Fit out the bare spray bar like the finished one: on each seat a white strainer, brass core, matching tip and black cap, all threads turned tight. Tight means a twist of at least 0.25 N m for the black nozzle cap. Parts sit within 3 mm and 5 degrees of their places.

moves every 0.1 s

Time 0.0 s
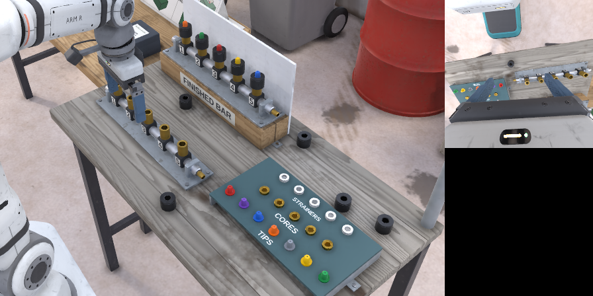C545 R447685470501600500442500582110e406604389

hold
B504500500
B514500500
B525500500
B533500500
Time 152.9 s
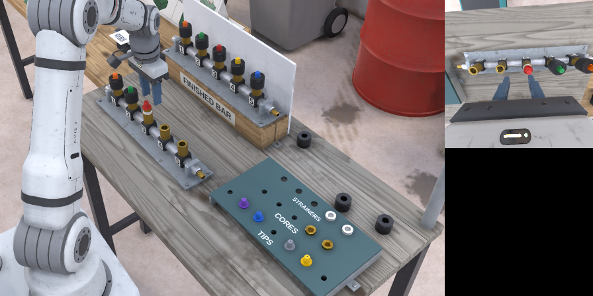C545 R453725523501600502433500575044e432618447

R536498465503486497500
R538505464503482496500
R539508465503479496500
R540509467504477497500
R541509469505476497500
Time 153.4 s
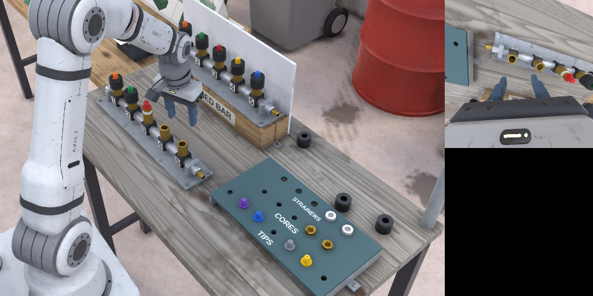C545 R474729504504599510411499545052e438613434

R543510472505475498500
R545511476504475498500
R548511482504476498500
R549511488505476499500
R550511496504476499500
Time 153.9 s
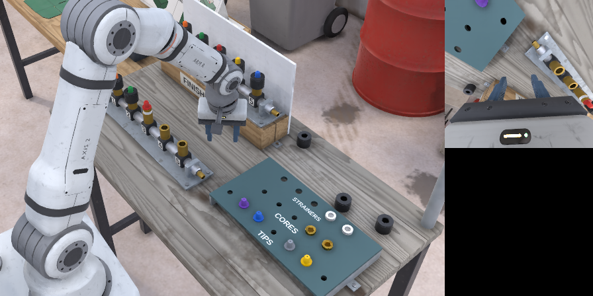C545 R500735494499598520400499501052e450615431

R551511503502475499500
R549511511500475499500
R547510517500476500500
R545509524500476500500
R544509528501476499500
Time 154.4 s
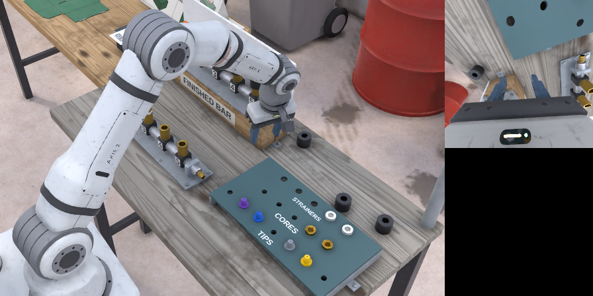C545 R526740503490598518410499456052e471629440

R543510530501478499500
R542509530500481499500
R542510530500486500500
R540511529501490500500
R532513522501495499500
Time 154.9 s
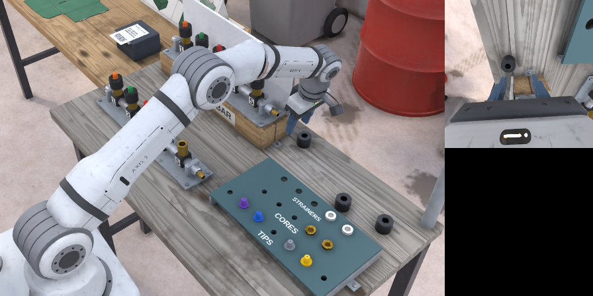C545 R548746519485598515427499432052e487656452

R522513515
R511507508
hold
hold
R499499500500500500500
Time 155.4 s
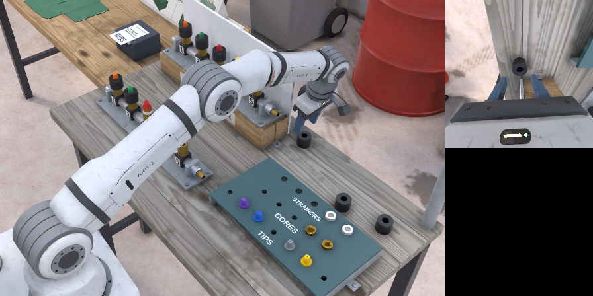C545 R552749522486598515427500432052e491666455

hold
hold
hold
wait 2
R499499499
hold
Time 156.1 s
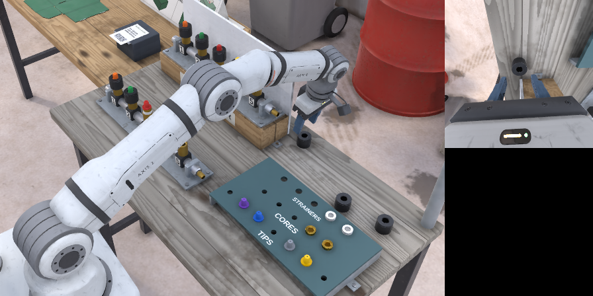C545 R552749522486598515427500432052e491666455

hold
hold
R500510499
R500519498
R500524498
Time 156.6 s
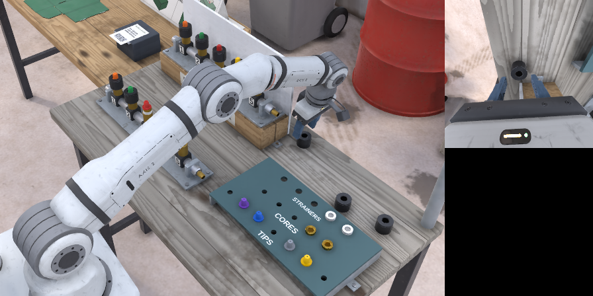C545 R552754521486598515427500432052e492667456

R500522499
R500519500
R500514500
R500506500
hold
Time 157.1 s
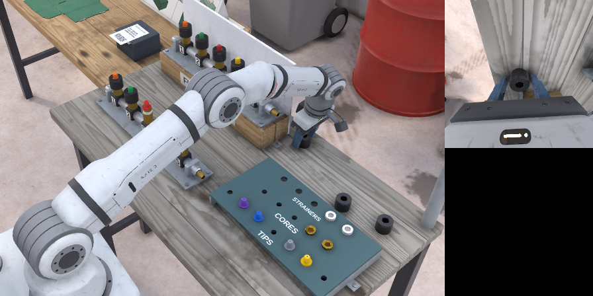C545 R552761521486598515427500432052e493671456

hold
R500500500500500500460
R500500500500500500460
R499500500500500500460
R499500500500500500460
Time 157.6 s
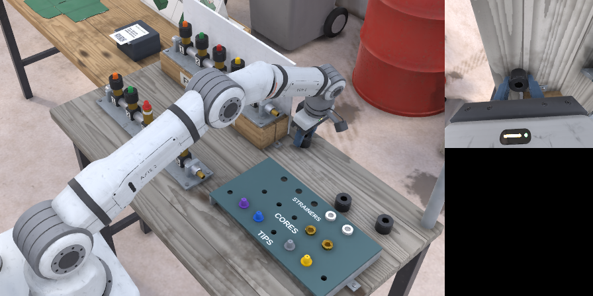C545 R552762521486598515427500432037e493671456

R500500500500500500490
R500500499500500500490
R500500499500500500490
hold
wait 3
R500487500
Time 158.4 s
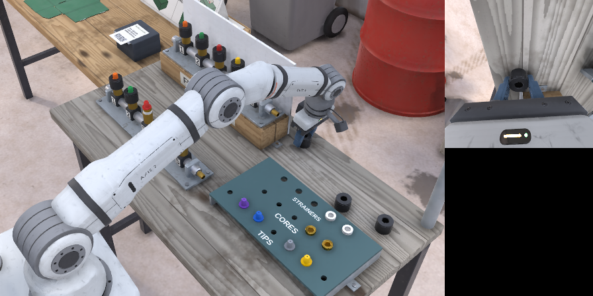C545 R552761521485598515427500432037e493671456

R500472500
R500456500
R499448500
R499444500
R498444499
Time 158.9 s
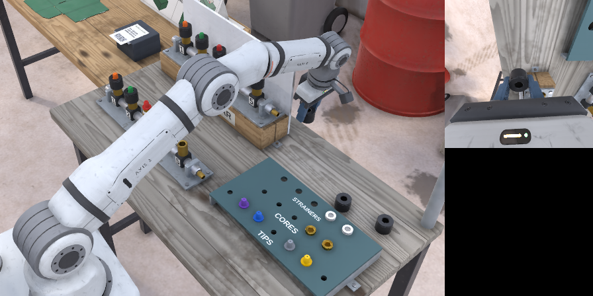C545 R552736521486598515427500432037e490661454

R493445498
R486448496500499500500
R473456491500496500500
R461465487500491500500
R452478485500483500500
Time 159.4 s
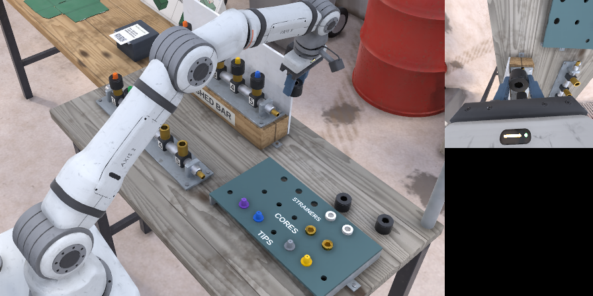C545 R538712516485598514434501425037e480642448

R448490483500475501500
R447500482499469501500
R446504483499466500500
R445506487500465500500
R444507491500464501500
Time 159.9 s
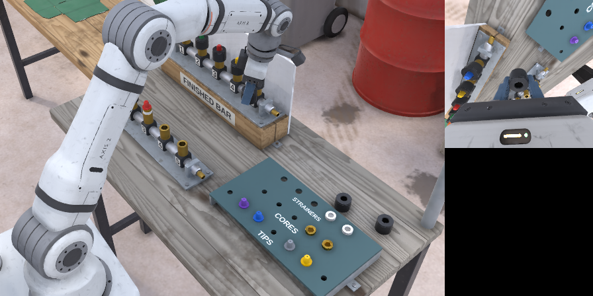C545 R509713508480598503488501401037e463625442

R445507496500464501500
R445507501500465500500
R446507507500465500500
R447507511500465500500
R450507516500465501500
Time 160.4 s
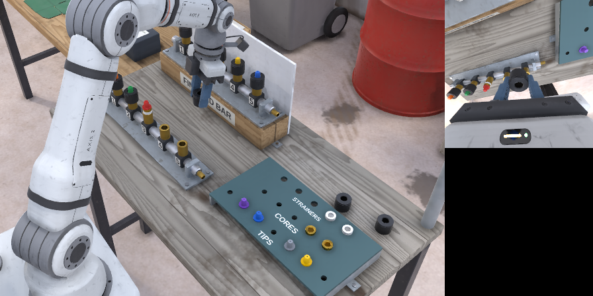C545 R479717511483598489552500415037e448620443

R451507520500465501500
R452507523500466500500
R452507524500469500500
R453507525500476500500
R456508524500484501500
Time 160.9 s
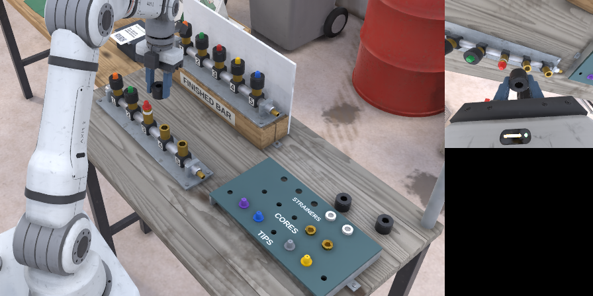C545 R453721524491598481589499455037e437623453

R468510518500492501500
R480512510
R491507505501500500500
R498502501
hold
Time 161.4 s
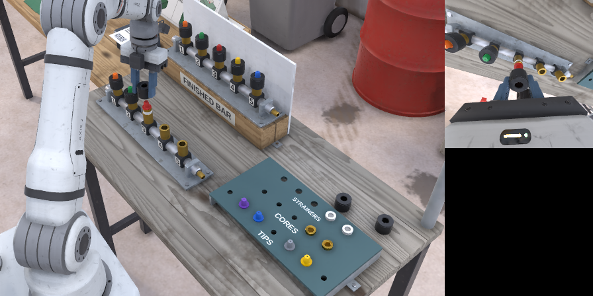C545 R446725528492598481591500459037e433625457

hold
R500500500
hold
R500504500
R500511499
R500516499
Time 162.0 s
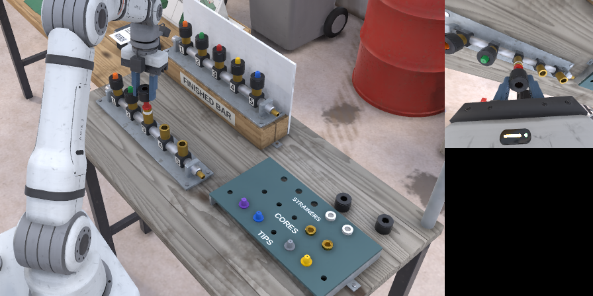C545 R446728528492598481591500459037e433626458

R500518500
R500518500
R500518500
R500517500
R500516500
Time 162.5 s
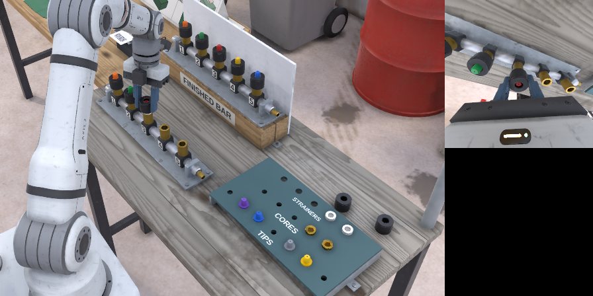C545 R446738528492598481591500459037e434629462

R500512500
R500506499
hold
hold
R501502500500500500510
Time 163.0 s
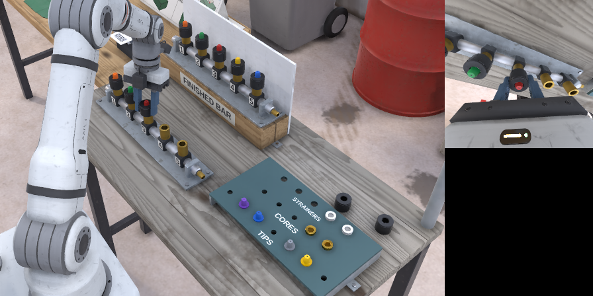C545 R445740527492598481591500459037e434630463

hold
hold
hold
R500498500502500499500
R500499501506500498500
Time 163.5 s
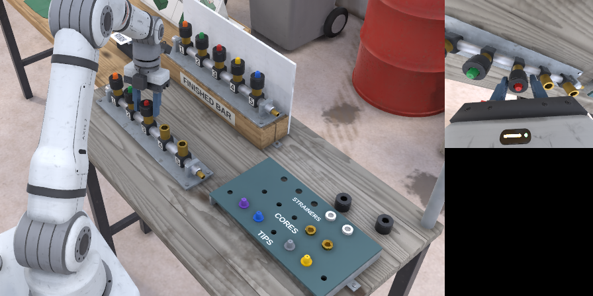C545 R446740528492598483591500459047e434630463

R500499502508500497500
R500499501508500496500
R500500502508500496500
R500500502508500496500
R501499502507500497500
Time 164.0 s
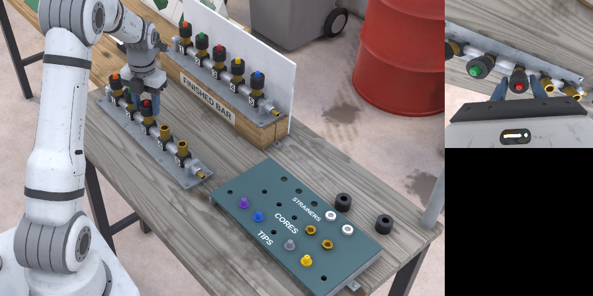C545 R446740529499600498591500459047e432625457

hold
hold
hold
R500500499500500500460
R500500499500500500460
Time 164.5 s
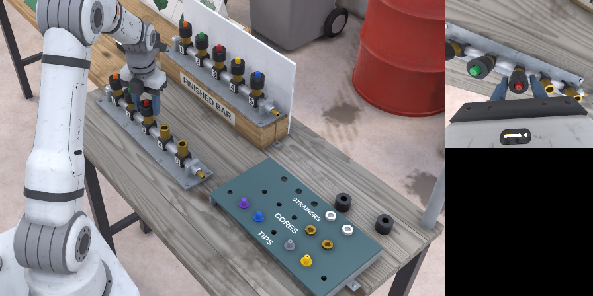C545 R446740529500600500591500459046e432624456

R500500500500500500460
R500500500500500500460
R500500500500500500490
R500500500500500500490
R500500500500500500490
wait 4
R500500500500523500500
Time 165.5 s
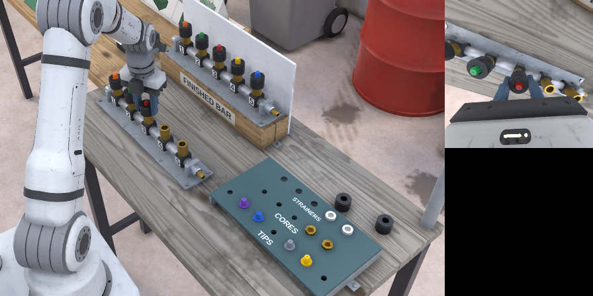C545 R446740529500600500591500459037e432624456

R500500500500546500500
R500500500500555500500
R501500500499556500500
R501500500499556500500
R501500500499555499500
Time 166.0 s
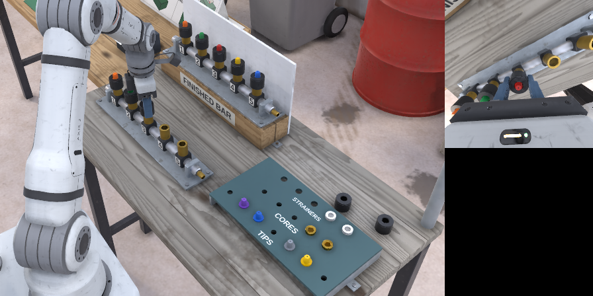C545 R446740529500600500518501402037e432624456

R501500500499555499500
R501500499499556500500
R501500499499556500500
R501500499499555500500
R501500499499555500500
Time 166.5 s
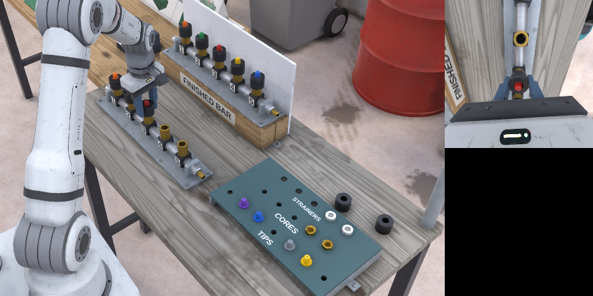C545 R446740529500600501425501434037e432624456

R500500499499556500500
R500500499499556500500
R500500499499555501500
R500500499499555501500
R500500499499556501500
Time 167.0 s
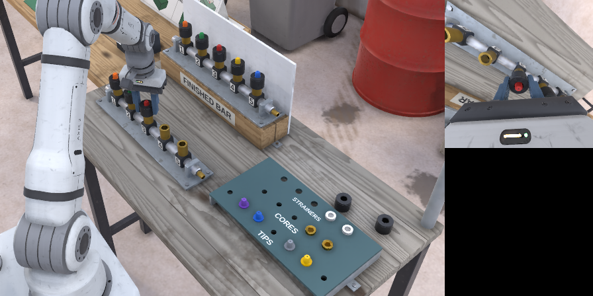C545 R446740529501600501405500532037e432624456

R500500499499556501500
R500500499500555501500
R500500499500555500500
R500500499500556500500
R500500499500556500500
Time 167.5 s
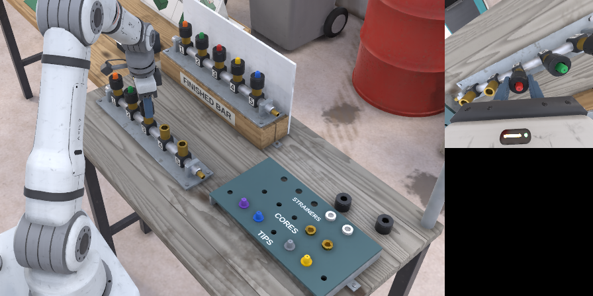C545 R446740529500600500480500598037e432624456

R500500500500555500500
R500500500500555500500
R500500500500556500500
R500500500500556500500
R500500500500555500500
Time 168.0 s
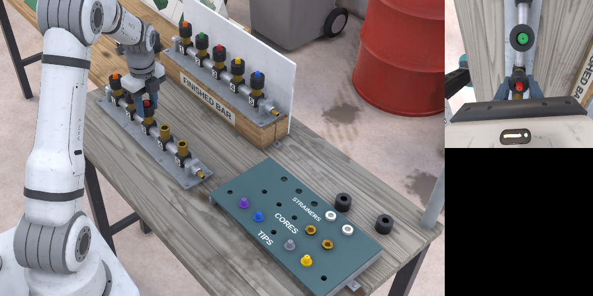C545 R446741529500600500575500566037e432624457

R500500500500555500500
R500500500500552500500
R500500500500533500500
hold
hold
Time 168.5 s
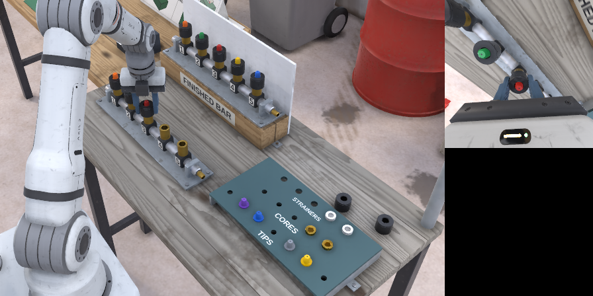C545 R446741529500600500600500502037e432624456

hold
R500500500500500500510
hold
hold
hold
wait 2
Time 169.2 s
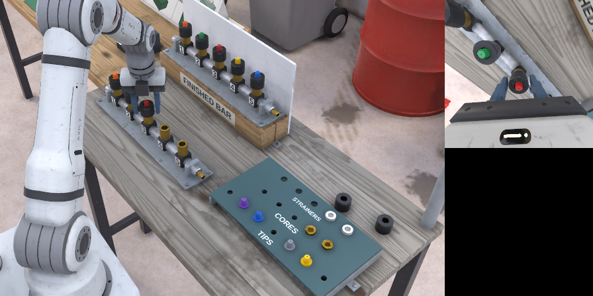C545 R446741529500600500600500502047e432624456

R500500500500488500500
R500500500500466500500
R500500500500450500500
R500499500500445500500
R500499500500444500500
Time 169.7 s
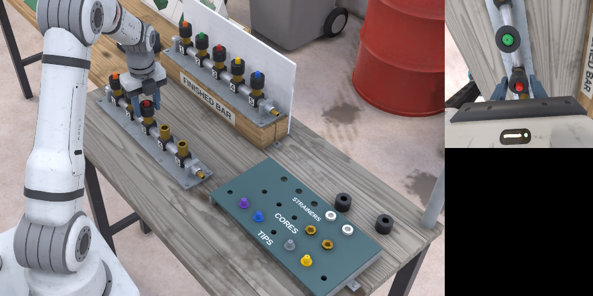C545 R446741529500600500578500562047e432625457

R500500500500444500500
R500500500500445500500
R500500500500445501500
R500500500500445501500
R500500499500445500500
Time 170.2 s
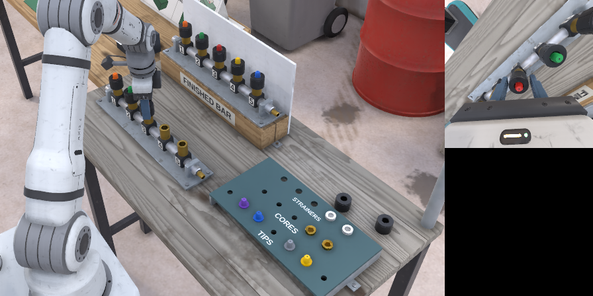C545 R446741529500600500486500599047e432625457

R500500499500444500500
R500499500500444500500
R500500500500445500500
R500500500500445500500
R500500500500444500500
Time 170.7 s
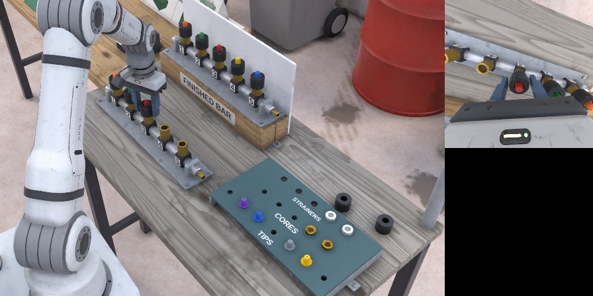C545 R446741529500600500407500538047e432625457

R500499500500444500500
R500500500500445501500
R500500500500445501500
R500500500501445500500
R499499500501445500500
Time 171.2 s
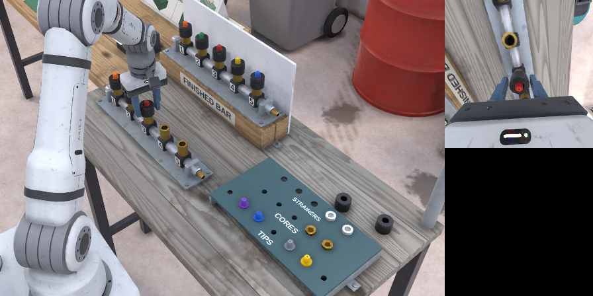C545 R446741529500600500421500439047e432625457

R499499499500444500500
R500500500500444500500
R501500500500445500500
R500500500500445500500
R500500500501445500500
